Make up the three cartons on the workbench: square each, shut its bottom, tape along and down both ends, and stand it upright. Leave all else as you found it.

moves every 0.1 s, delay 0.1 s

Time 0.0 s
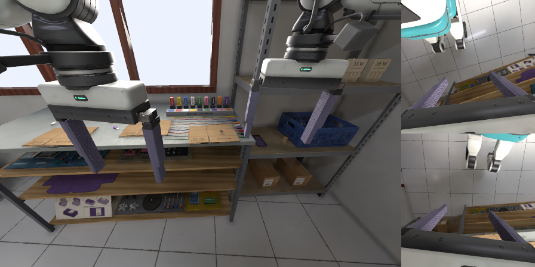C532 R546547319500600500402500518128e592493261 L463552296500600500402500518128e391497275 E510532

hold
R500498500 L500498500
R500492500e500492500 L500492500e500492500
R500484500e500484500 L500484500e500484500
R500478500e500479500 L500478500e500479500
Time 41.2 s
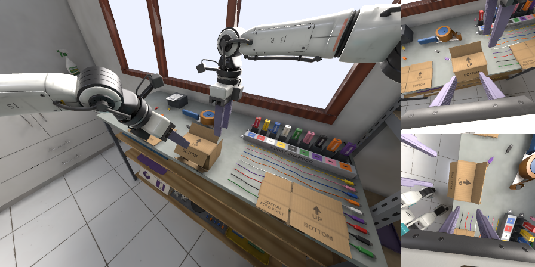C538 R520573345498600498554503584050e576500295 L480575336535582545579500438070e390514270 E493538

R537499460497501501500
R536499461497500501500
R524499473
R509500489
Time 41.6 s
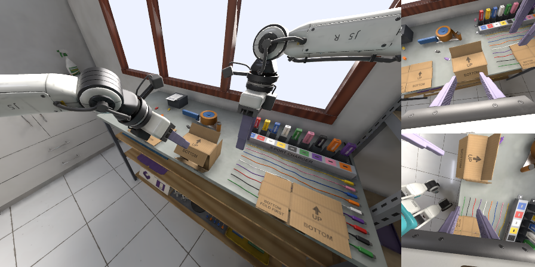C538 R535572328496600496554506584050e597498284 L480575336535582545579500438070e390514270 E493538

hold
hold
R501500500
hold
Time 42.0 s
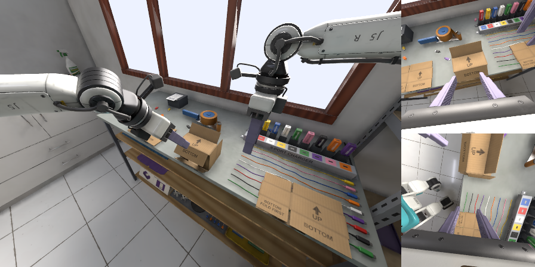C538 R538572325496600495554507584050e599499282 L480575336535582545579500438070e391514270 E493538

hold
L500500499
hold
hold
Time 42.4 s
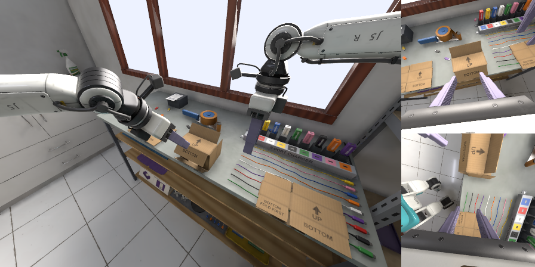C538 R538572325496600494554507584050e599499282 L480575336535582545579500438070e391514270 E493538

hold
B500500504
B500500513
L500500500 B500500524
R498500500 B500500535
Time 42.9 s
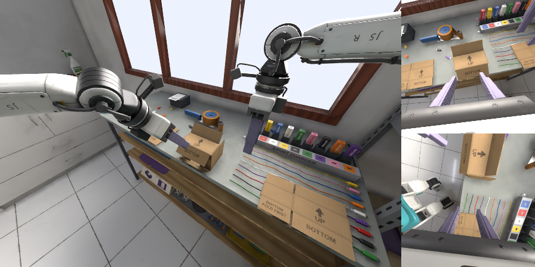C538 R538572325496600494554507584050e600499282 L480575336535582545579500438070e391514271 E493538

L499500500 B500500545
B500500553
B500500561
B500500568
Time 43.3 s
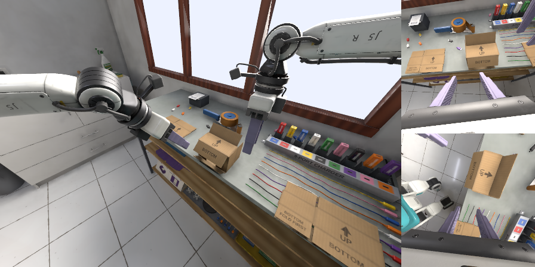C538 R537572325496600494554507584050e601499280 L480575336535582545579500438070e392514272 E493538

L499500500 B500500573
R499500500 B500500576
B500500578
B500500579
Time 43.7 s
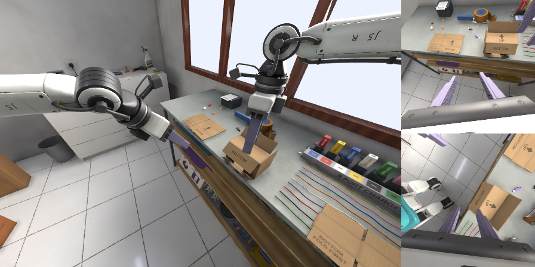C538 R537572325496600494554507584050e601498280 L480575336535582545579500438070e392514273 E493538

B500500578
B500500575
B500500571
B500500566
